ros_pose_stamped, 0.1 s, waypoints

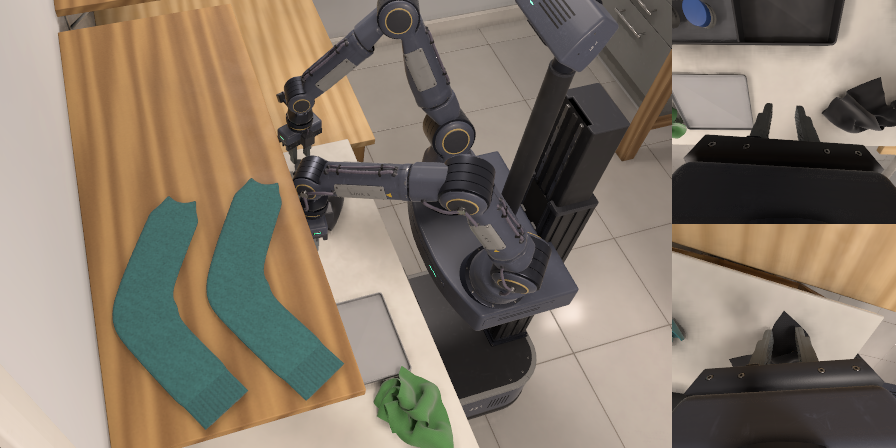R 407 -350 43, 0 0 -100, -94 -35 0, 32. L 476 -5 161, 0 0 -100, -8 -100 0, 32. Base. Camera 724 825 1466, -20 -54 -82, -95 30 3
right_pose: {position: {x: 0.4066, y: -0.3502, z: 0.0433}, orientation: {x: -0.821, y: 0.571, z: 0.000, w: 0.002}}
right_gripper: {position: 0.0316}
left_pose: {position: {x: 0.4759, y: -0.0052, z: 0.1610}, orientation: {x: -0.999, y: 0.042, z: 0.001, w: 0.001}}
left_gripper: {position: 0.0323}
base: {forward: 0.0000, left: 0.0000, turn_left: 0.000}

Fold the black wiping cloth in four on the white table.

right_pose: {position: {x: 0.4068, y: -0.3505, z: 0.0312}, orientation: {x: -0.825, y: 0.564, z: 0.001, w: 0.001}}
left_pose: {position: {x: 0.4765, y: -0.0045, z: 0.1614}, orientation: {x: -0.999, y: 0.042, z: 0.001, w: 0.001}}
base: {forward: 0.0005, left: -0.0009, turn_left: 0.001}
